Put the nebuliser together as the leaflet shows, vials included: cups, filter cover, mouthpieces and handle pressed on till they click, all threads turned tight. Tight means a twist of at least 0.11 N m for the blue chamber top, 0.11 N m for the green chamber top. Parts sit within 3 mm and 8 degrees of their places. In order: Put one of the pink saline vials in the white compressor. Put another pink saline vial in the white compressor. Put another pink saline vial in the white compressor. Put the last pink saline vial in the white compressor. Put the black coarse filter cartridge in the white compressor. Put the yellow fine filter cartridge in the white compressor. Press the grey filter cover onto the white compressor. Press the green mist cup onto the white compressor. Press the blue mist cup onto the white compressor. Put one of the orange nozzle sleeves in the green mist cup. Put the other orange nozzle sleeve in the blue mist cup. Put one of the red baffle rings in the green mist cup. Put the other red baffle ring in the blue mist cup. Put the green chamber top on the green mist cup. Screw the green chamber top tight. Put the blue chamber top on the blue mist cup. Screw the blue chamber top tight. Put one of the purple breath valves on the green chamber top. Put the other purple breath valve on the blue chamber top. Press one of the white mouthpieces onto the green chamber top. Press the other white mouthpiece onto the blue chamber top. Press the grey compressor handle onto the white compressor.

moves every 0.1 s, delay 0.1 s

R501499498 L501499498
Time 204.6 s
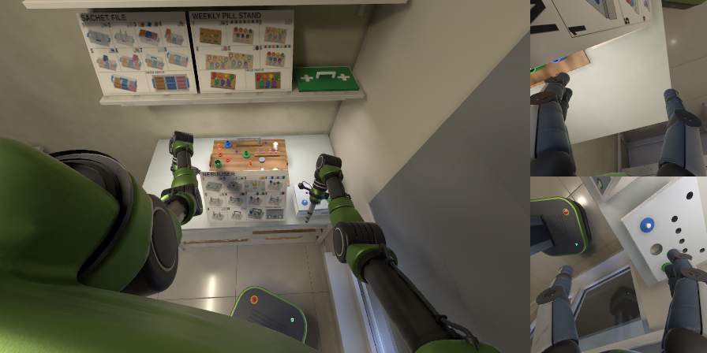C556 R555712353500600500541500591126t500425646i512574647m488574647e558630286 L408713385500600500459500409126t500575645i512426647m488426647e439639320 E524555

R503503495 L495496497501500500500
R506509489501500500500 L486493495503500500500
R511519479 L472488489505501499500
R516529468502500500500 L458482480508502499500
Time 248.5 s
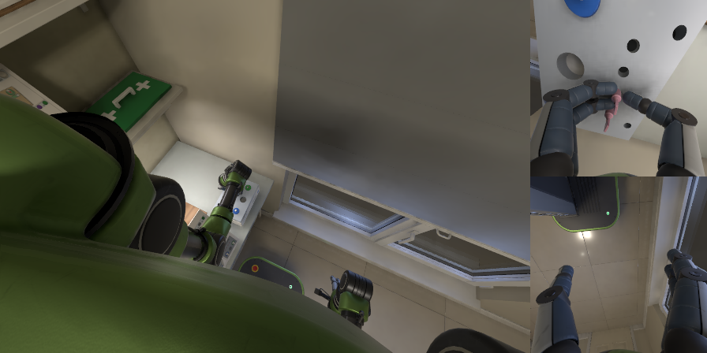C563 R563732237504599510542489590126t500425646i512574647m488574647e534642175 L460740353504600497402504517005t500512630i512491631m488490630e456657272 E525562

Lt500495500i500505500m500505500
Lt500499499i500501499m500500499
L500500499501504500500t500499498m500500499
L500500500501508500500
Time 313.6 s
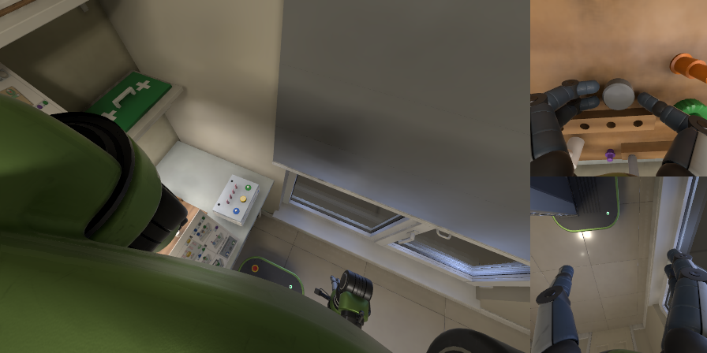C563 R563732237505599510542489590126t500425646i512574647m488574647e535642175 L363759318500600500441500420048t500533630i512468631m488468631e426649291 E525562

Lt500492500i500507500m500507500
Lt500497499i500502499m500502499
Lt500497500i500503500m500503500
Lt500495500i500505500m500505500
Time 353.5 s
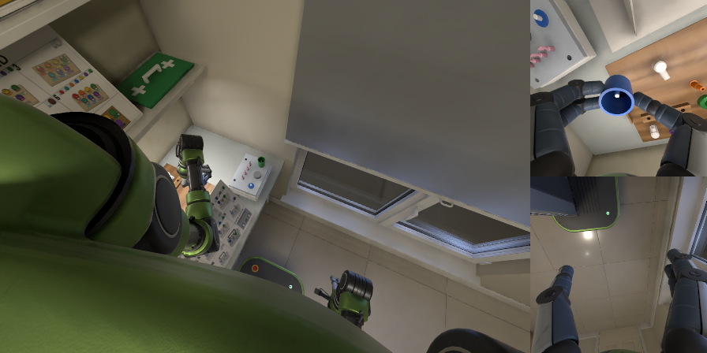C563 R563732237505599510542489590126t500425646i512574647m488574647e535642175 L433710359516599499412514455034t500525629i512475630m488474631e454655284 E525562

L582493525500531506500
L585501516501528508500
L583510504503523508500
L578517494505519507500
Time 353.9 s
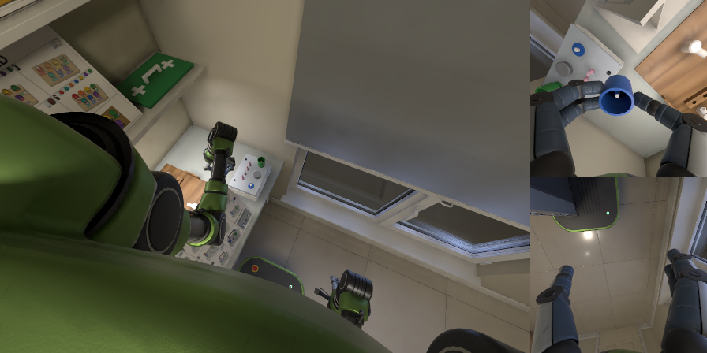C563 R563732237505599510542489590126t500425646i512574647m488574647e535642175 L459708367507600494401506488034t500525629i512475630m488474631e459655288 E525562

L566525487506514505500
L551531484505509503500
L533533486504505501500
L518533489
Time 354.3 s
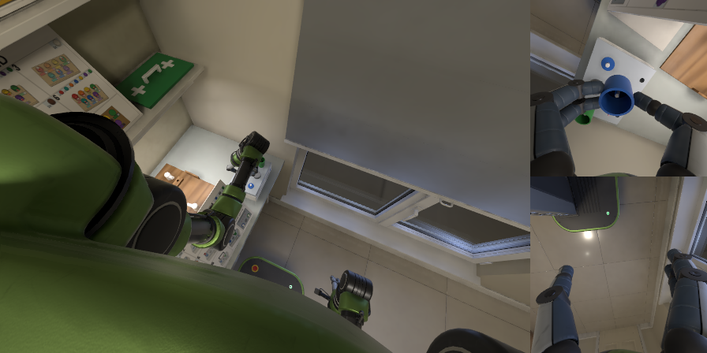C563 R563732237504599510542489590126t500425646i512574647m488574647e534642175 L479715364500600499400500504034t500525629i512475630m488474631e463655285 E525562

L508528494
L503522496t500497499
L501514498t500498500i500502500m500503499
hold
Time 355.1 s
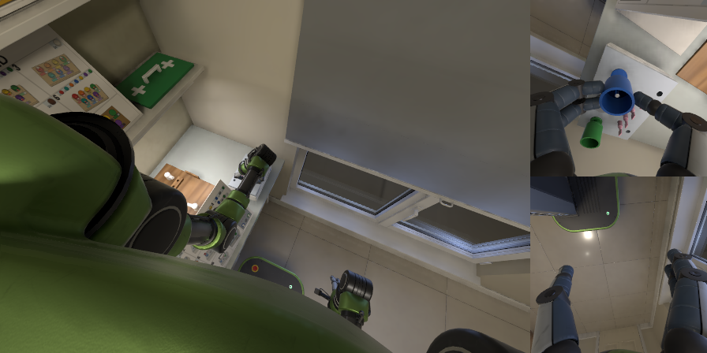C563 R563732237504599510542489590126t500425646i512574647m488574647e534642175 L483726362500600500400501505034t500526630i512475631m488474630e463655285 E525562

hold
hold
hold
L499499499
hold
hold
L499500499
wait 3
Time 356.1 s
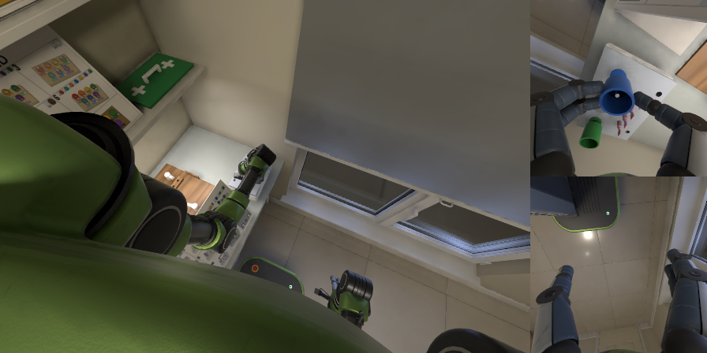C563 R563732237504599510542489590126t500425646i512574647m488574647e534642175 L482726362501600500400501505034t500526630i512475630m488474630e463655285 E525562

L499502499
L499504499
L499505499
L500506499
L500506500
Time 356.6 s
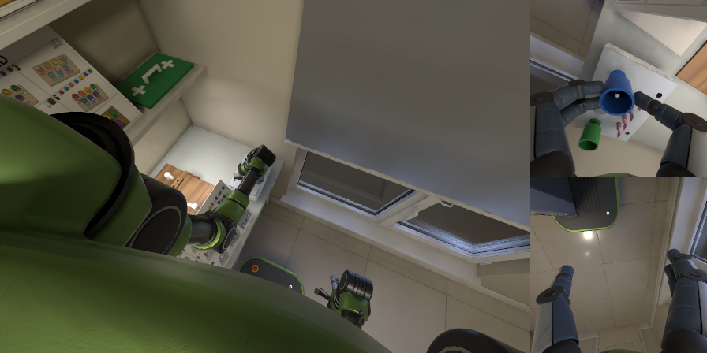C563 R563732237504599510542489590126t500425646i512574647m488574647e534642175 L482727362500600500400500505034t500526630i512475630m488474630e463655285 E525562

L500507500
L500507499
L500506499
L500505499
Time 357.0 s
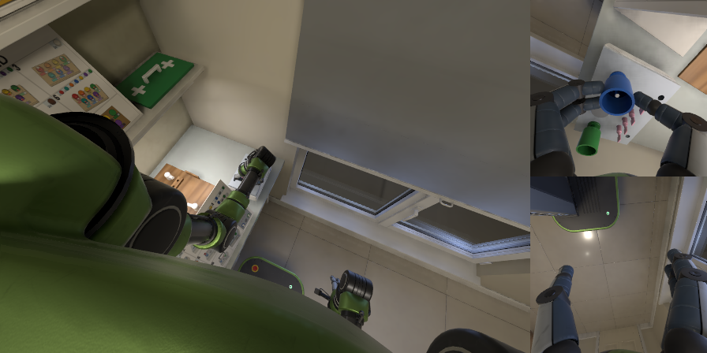C563 R563732237504599510542489590126t500425646i512574647m488574647e534642175 L482730362500600500400500505034t500526630i512475630m488474630e464655285 E525562

L500504500
L499504499
hold
hold
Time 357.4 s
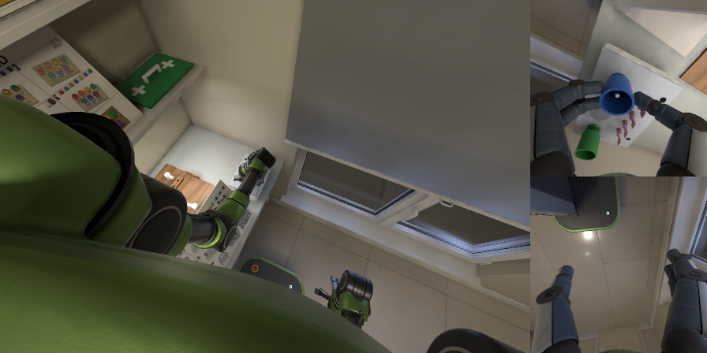C563 R563732237504599510542489590126t500425646i512574647m488574647e534642175 L482731362501600500400501505034t500526630i512475630m488474630e464655286 E525562

hold
Lt500496498
Lm500503499
hold
Lt500494498i500504499m500505499
Lt500488494i500508497m500509497
Lt500482490i500513495m500514494
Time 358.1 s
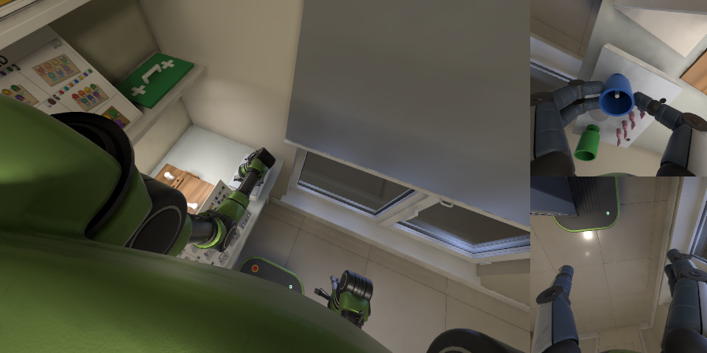C563 R563732237504599510542489590126t500425646i512574647m488574647e534642175 L482731362501600500400501505033t500524629i512475630m488474630e464655286 E525562

Lt500484491i500512495m500514495
L500501500t500488494i500511496m500512496
L499502500t500487493i500512495m500513495
L499504500t500485492i500514494m500515494
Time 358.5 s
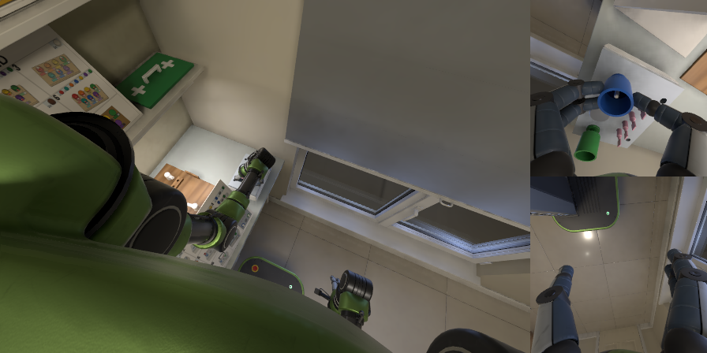C563 R563732237504599510542489590126t500425646i512574647m488574647e534642175 L482731362501600500400501505032t500523628i512475630m488474630e464655286 E525562

L499507500t500484492
L499510499
L499512499
L499512499m500516494
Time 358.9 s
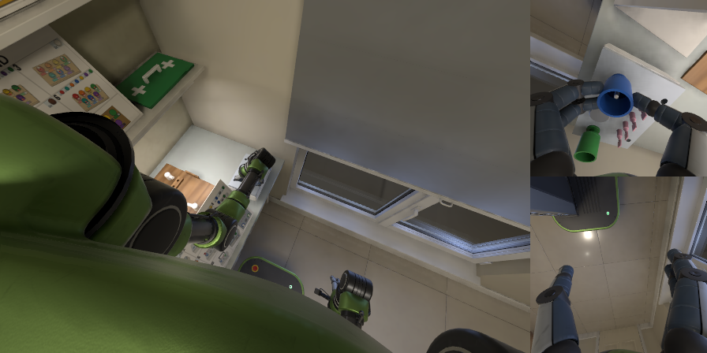C562 R562732238504599510542489590126t500425646i512574647m488574647e534642176 L482732363501600500400501505032t500523627i512474629m488474630e464655287 E525562

L499512499t500484491m500515495
L499511500
L499509500
L499505500
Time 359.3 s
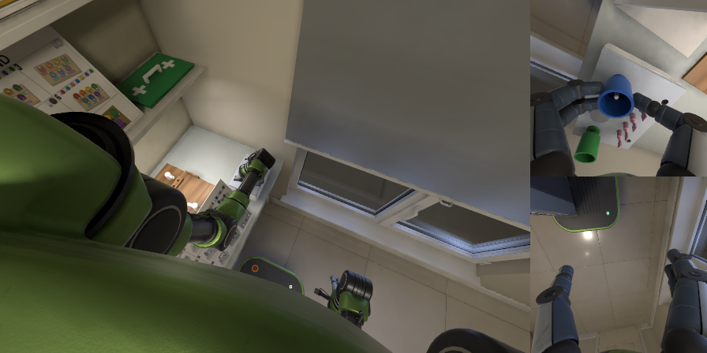C562 R563732238504599510542489590126t500425646i512574647m488574647e534642176 L482732363501600501400501505032t500523626i512474629m488474629e464655287 E525562

L499502500
L499499499
L499498500
L499496500
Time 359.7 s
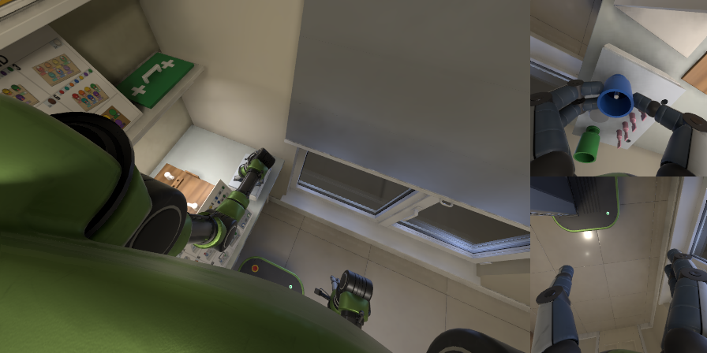C563 R563732237504599510542489590126t500425646i512574647m488574647e534642175 L482732362501600500400501505032t500523627i512474629m488474630e464655286 E525562

hold
L500496500
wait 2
L500498500t500488494i500511496m500512496
L500499500t500496498i500504499m500504499
Lt500501500i500499500m500499500
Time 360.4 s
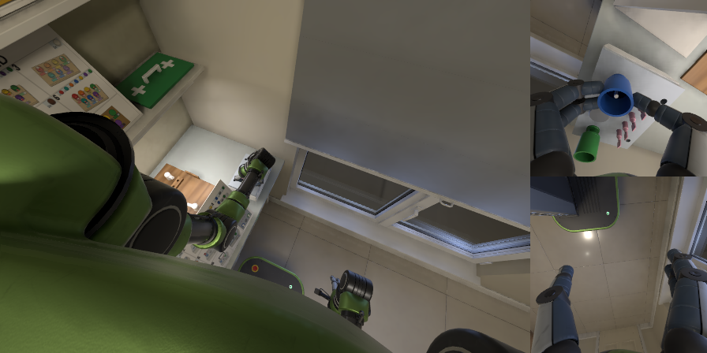C563 R563732237504599510542489590126t500425646i512574647m488574647e534642175 L482732362501600500400501505032t500523627i512474630m488474630e464655285 E525562

Lt500502500i500498500m500498500
Lt500502499i500496500m500496500
Lt500502499i500496500m500496500
L500500499m500498500
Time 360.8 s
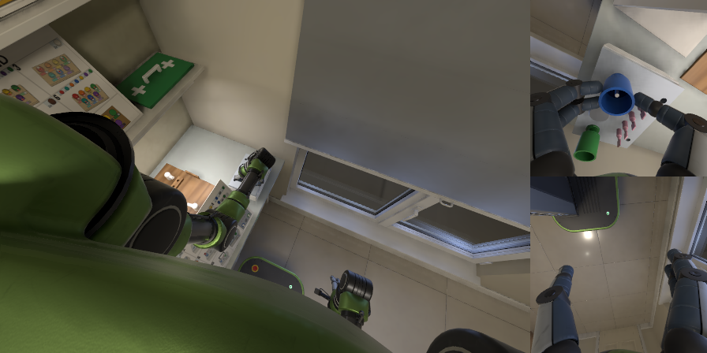C563 R563732237504599510542489590126t500425646i512574647m488574647e534642175 L482732362501600500400501505039t500527627i512471630m488470630e464655286 E525562

Li500499500
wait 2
L499491499
L498480500t500501500
L493467501499500499500t500503501
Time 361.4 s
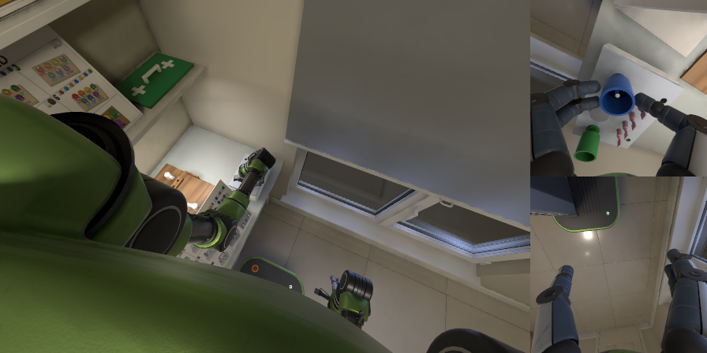C563 R563732237504599510542489590126t500425646i512574647m488574647e534642175 L482730362501600500400501505041t500528627i512470630m488470630e464655285 E525562

L484459503498499499500t500503502
L468456507495497498500
L451458512494495498500t500497501i500504500m500504500
L436463514493493497500t500490501i500511500m500511500
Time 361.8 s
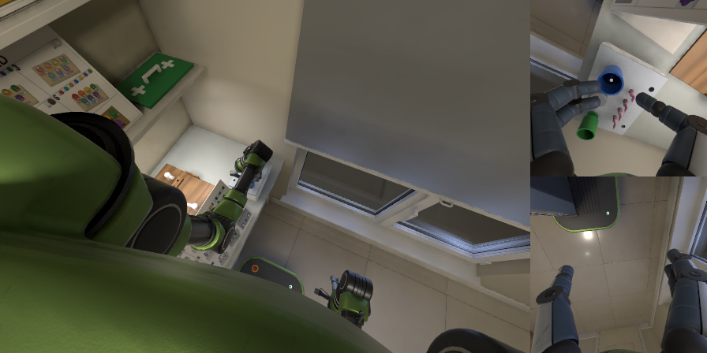C563 R563732237504599510542489590126t500425646i512574647m488574647e534642175 L476718364502600497400502503044t500531629i512470630m488470630e461655285 E525562

L426469512494490498500t500496499i500503499m500503499
L420479504495487500500t500498500i500502500m500502500
L418490494497484501500t500498500i500502500m500502500
L419502483498480503500t500492497i500506499m500507499
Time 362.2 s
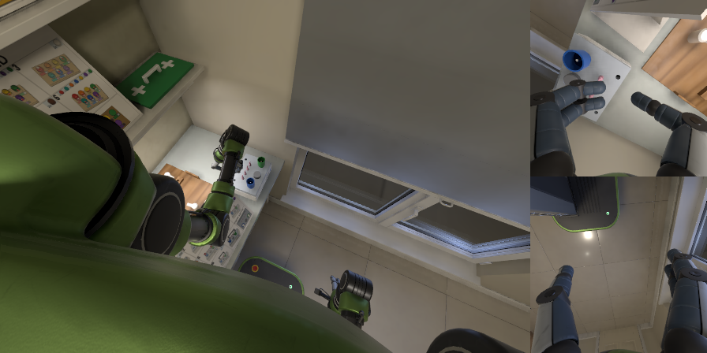C563 R563732237504599510542489590126t500425646i512574647m488574647e534642175 L453709367505599491400505492033t500525629i512475630m488475630e457655288 E525562

L421513473499478504500t500498500i500502500m500503500
L425521466499476505500t500498500i500502500m500502500
L427527462500475505500t500493497i500506498m500506498
L430531459501474505500t500499500i500501500m500501500
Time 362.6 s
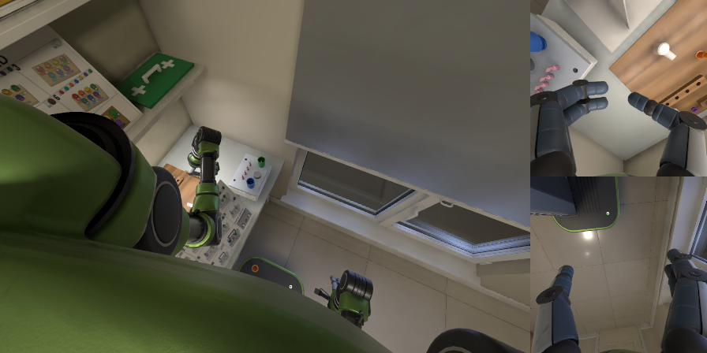C563 R563732237504599510542489590126t500425646i512574647m488574647e535642175 L428712360505599491405501468024t500521628i512479630m488480630e453655285 E525562

L431533458502474505500t500494498i500505499m500505499
L432533457503474504500t500504503i500499502m500499502
L433533456504474504500
L434530457504475504500m500498501
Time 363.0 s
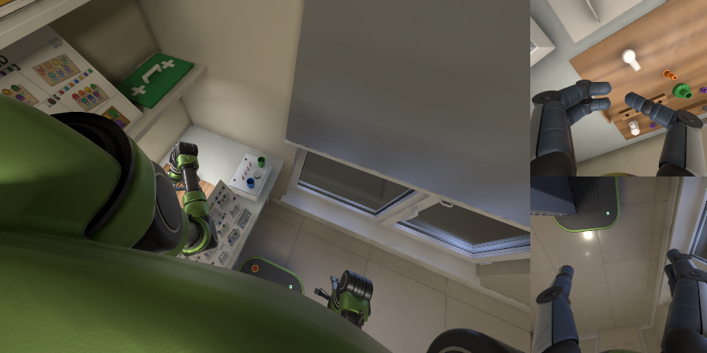C563 R563732237504599510542489590126t500425646i512574647m488574647e535642175 L405723347503600494419499442018t500517628i512482630m488483630e450656281 E525562

L436528459504477504500
L443527465503481503500
L453528471503485503500
L467529479502490502500
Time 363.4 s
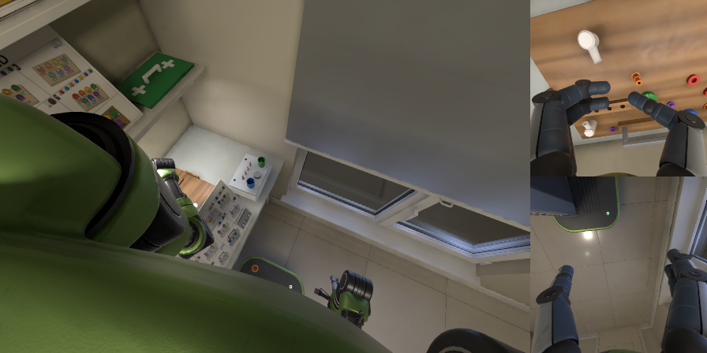C563 R563732237504599510542489590126t500425646i512574647m488574647e535642175 L385732335502600499435500424022t500520629i512481631m488481630e445655282 E525562

L480529487501494502500
L491526493
L497520497
L500513498
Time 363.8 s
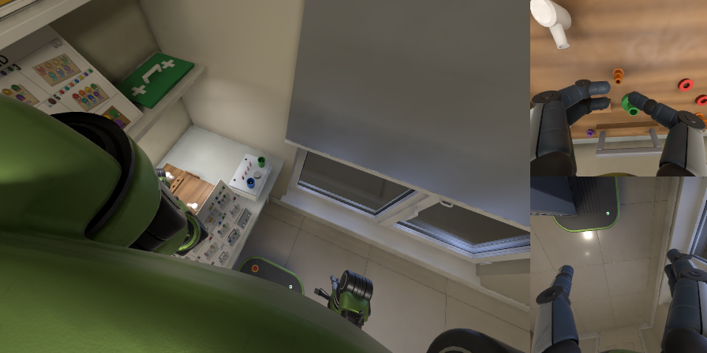C563 R563732237505599510542489590126t500425646i512574647m488574647e535642175 L378741331500600500440500420022t500520629i512481631m488481630e441654285 E525562

L500507499
hold
hold
hold
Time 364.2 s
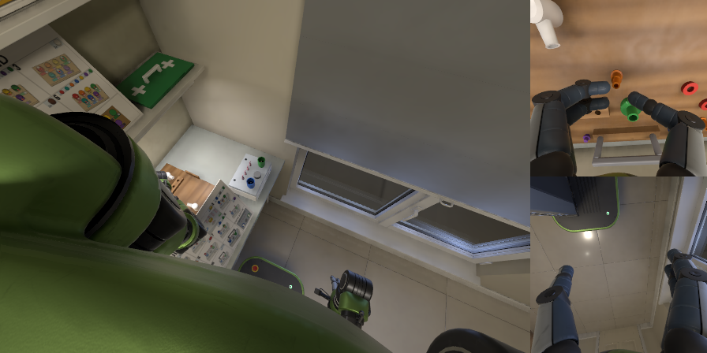C563 R563732237505599510542489590126t500425646i512574647m488574647e535642175 L378744331500600500441500420022t500520629i512481631m488481630e441654285 E525562

hold
hold
L501499500
L502499500
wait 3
L501505499
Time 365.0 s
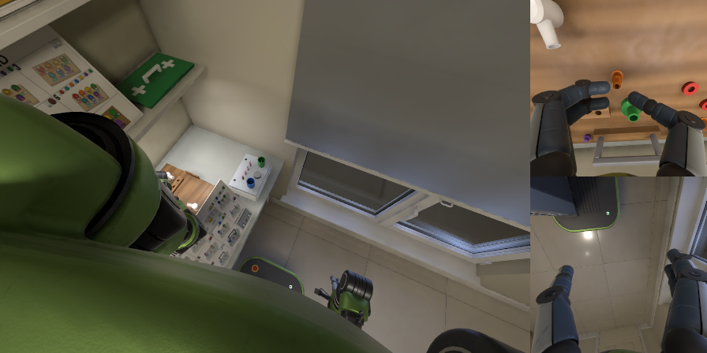C563 R563732237505599510542489590126t500425646i512574647m488574647e535642175 L378744331500600500440500420022t500520629i512481631m488481630e441654285 E525562

L501511499
L501518499
L501520500
L501519499
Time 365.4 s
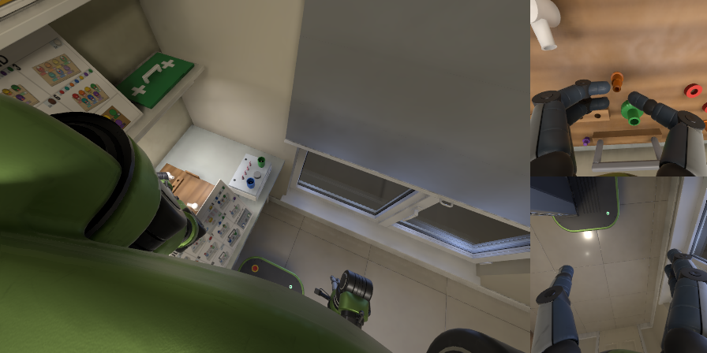C563 R563732237505599510542489590126t500425646i512574647m488574647e535642175 L378747331500600500441500420022t500520629i512481631m488481630e439653287 E525562

L501515500
hold
L501504499
hold
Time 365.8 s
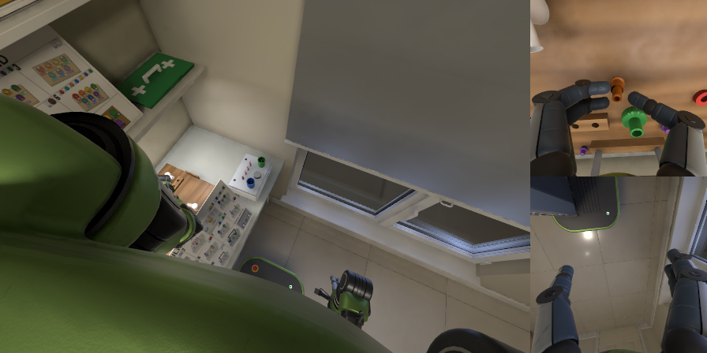C563 R563732237505599510542489590126t500425646i512574647m488574647e535642175 L379752331500600500440500420022t500520629i512481631m488481630e438653289 E525562

Lt500496500i500504500m500504500
Lt500495500i500505500m500505500
Lt500495500i500505500
Lt500495500i500505500m500505500
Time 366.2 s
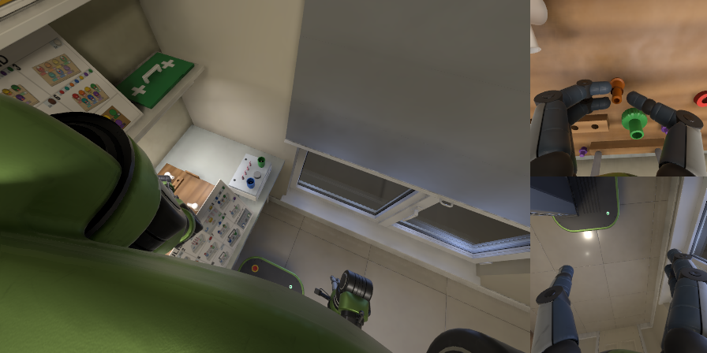C563 R563732237505599510542489590126t500425646i512574647m488574647e535642175 L378752331500600500440500420015t500517629i512485631m488485631e438653289 E525562

Lt500495500i500505500m500505500
Lt500495500i500505500m500505500
Lt500495500i500505500m500505500
Lt500495500i500505500m500505500
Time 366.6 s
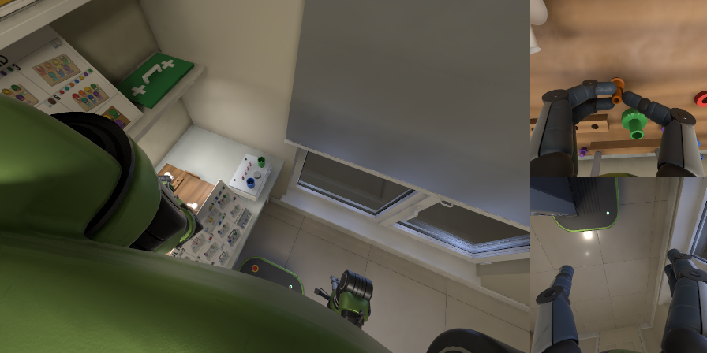C563 R563732237505599510542489590126t500425646i512574647m488574647e535642175 L379752331500600500440500420004t500511630i512490631m488490631e438653289 E525562

Lt500499500i500503500m500501500
Lt500498498i500501498m500501498
Lm500501498
Li500500499
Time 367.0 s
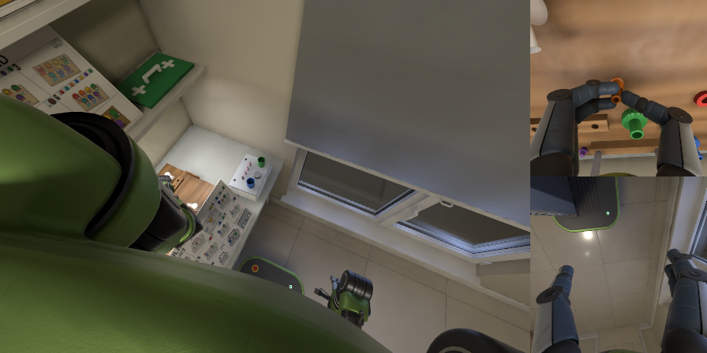C563 R563732237505599510542489590126t500425646i512574647m488574647e535642175 L379752331500600500440500420002t500510630i512492631m488491631e438653289 E525562

hold
hold
L500490500
L502480501500501499500
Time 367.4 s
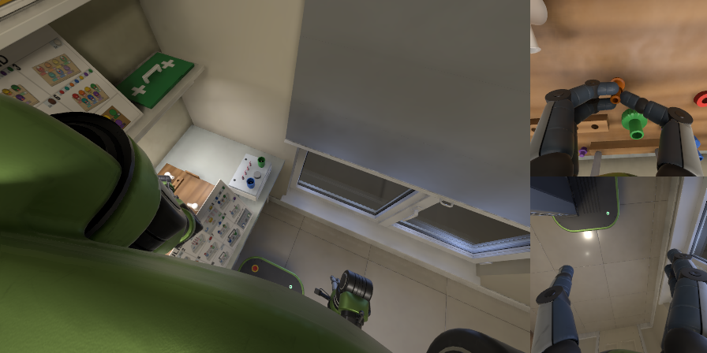C563 R563732237505599510542489590126t500425646i512574647m488574647e535642175 L379752331500600500440500420002t500510629i512491631m488491630e438653289 E525562

L508469504501504499500
L518463510502509498500
L533463522503518498500
L546465535502526498500
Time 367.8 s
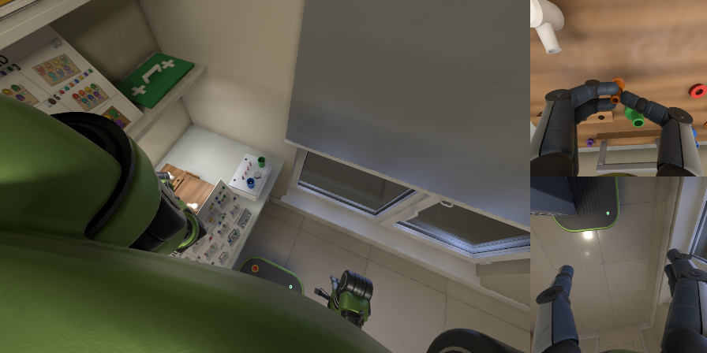C563 R563732237505599510542489590126t500425646i512574647m488574647e535642175 L382743333501600501436502423002t500510629i512491631m488491630e444655283 E525562

L554469546501531500500
L558472553499534501500
L561475556497536502500
L563477556496538502500
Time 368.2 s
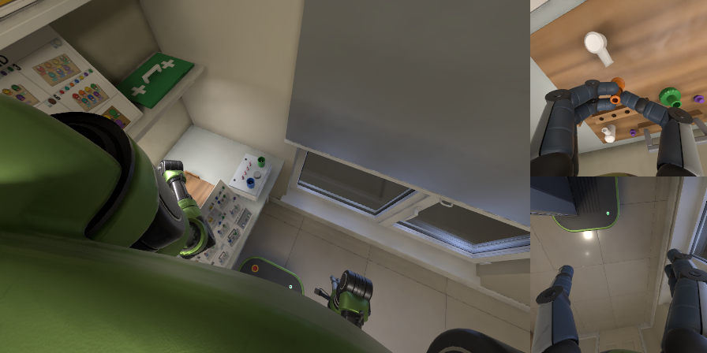C563 R563732237505599510542489590126t500425646i512574647m488574647e535642175 L398733348501600501414502449002t500510629i512491631m488491630e450656282 E525562

L567480554496540501500
L570483550496541499500
L573485546497540498500
L575485543497538498500
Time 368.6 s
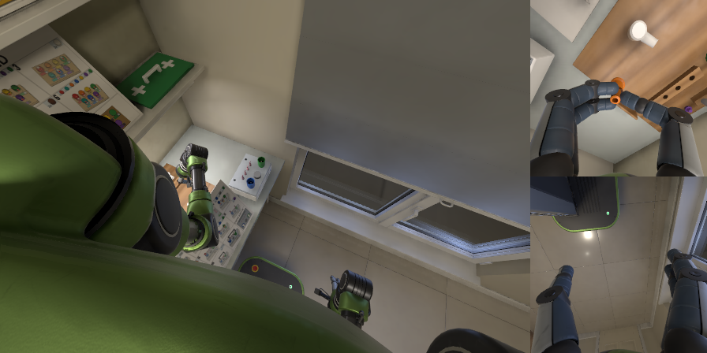C563 R563732237505599510542489590126t500425646i512574647m488574647e535642175 L419727364499600496400499491002t500510629i512491631m488491630e453655286 E525562

L576484540498535498500
L577483537500531497500
L578481535501527497500
L579480532502523496500
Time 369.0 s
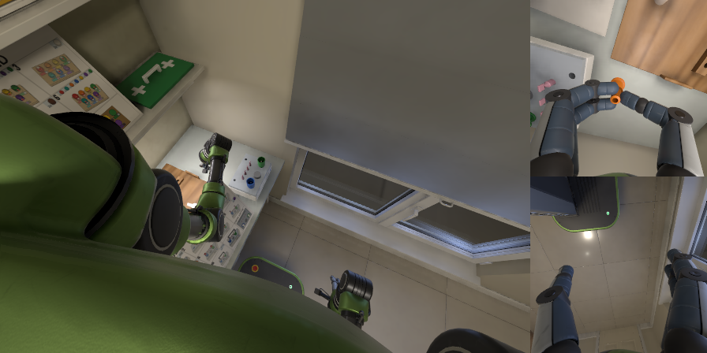C563 R563732237505599510542489590126t500425646i512574647m488574647e535642175 L444722377499600494404501528002t500510629i512491631m488491630e457654291 E525562

L580478529502519497500
L580477526503515497500
L577477524503512498500
L573479521503509499500
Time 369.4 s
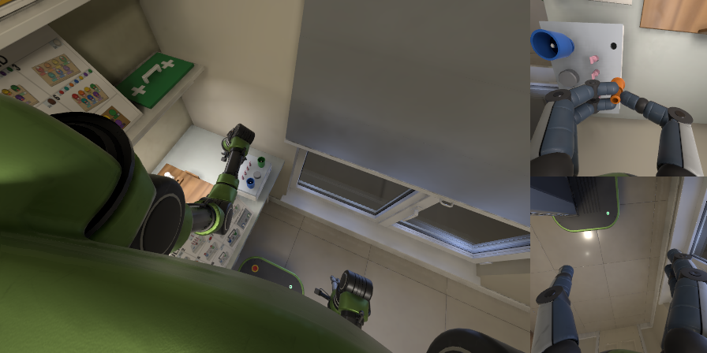C563 R563732237505599510542489590126t500425646i512574647m488574647e534642175 L469715387500600496412502548002t500510629i512491631m488491630e464651298 E525562

L565484517503506499500
L556492513502504500500
L541503509502502500500
L528512505
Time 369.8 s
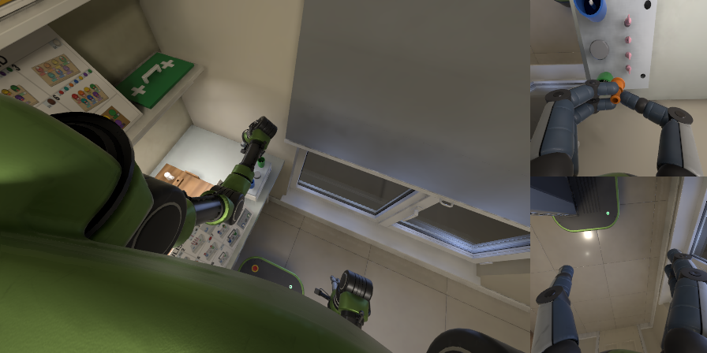C563 R563732237504599510542489590126t500425646i512574647m488574647e534642175 L490711393500600499416501554002t500510629i512491631m488491630e472647305 E525562

L515517502
L507517500
L502512499
L500507499
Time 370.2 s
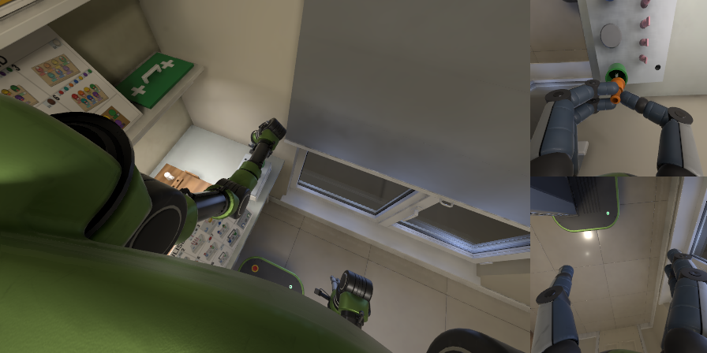C563 R562732237504599510542489590126t500425646i512574647m488574647e534642175 L495716394500600499416500554002t500510629i512491631m488491630e474646307 E525562

hold
hold
hold
hold
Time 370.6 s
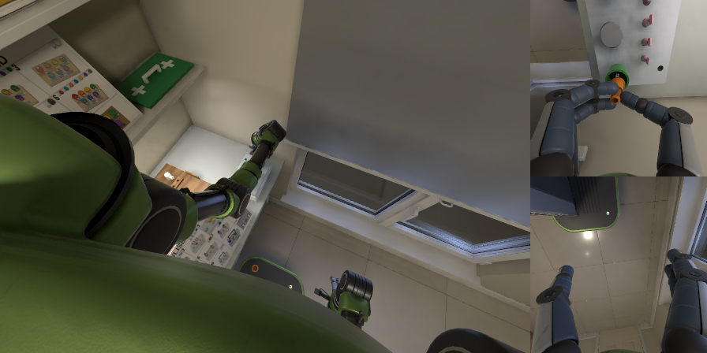C563 R563732237504599510542489590126t500425646i512574647m488574647e534642175 L495717394500600500416500554002t500510629i512491631m488491630e474646308 E525562

hold
Lt500499500i500502499
L499499498
hold
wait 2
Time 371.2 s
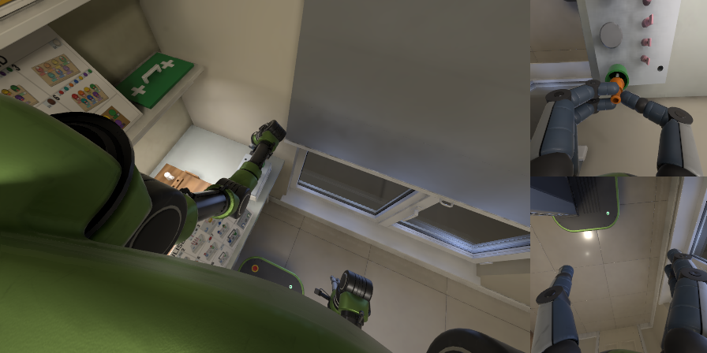C563 R563732237504599510542489590126t500425646i512574647m488574647e534642175 L495717394500600500416500554002t500510629i512492630m488491630e474646307 E525562

L499500499
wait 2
L499500499
L499501499
L499503499499500499500
L500505499
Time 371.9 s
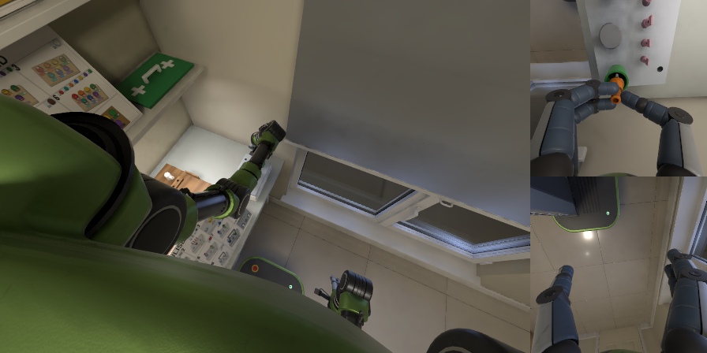C563 R563732237504599510542489590126t500425646i512574647m488574647e534642175 L495718394500600499416501554002t500510630i512492630m488491630e474646307 E525562

L500506499
L500506499
L500506499
L500506499
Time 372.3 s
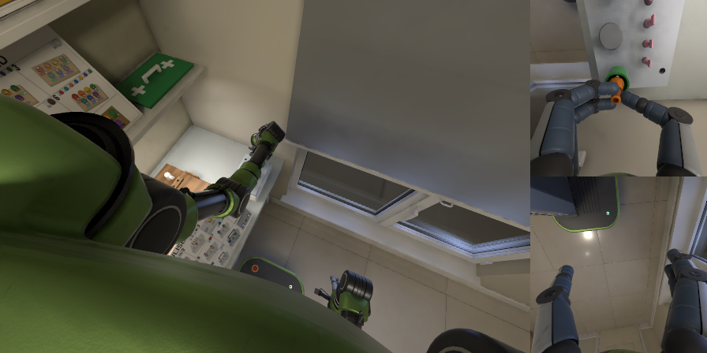C563 R563732237504599510542489590126t500425646i512574647m488574647e534642175 L495720394501600499416502554002t500510630i512492630m488491630e474646308 E525562

L500506499
L500506499
L499506499
L499506500
